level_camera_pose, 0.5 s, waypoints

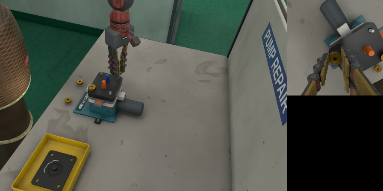R -41 569 699, 0 100 0, -71 0 -71, 24. Camera 737, 7 71 70, 100 -10 0
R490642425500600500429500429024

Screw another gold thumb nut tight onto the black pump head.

R490642425500600500429500430014
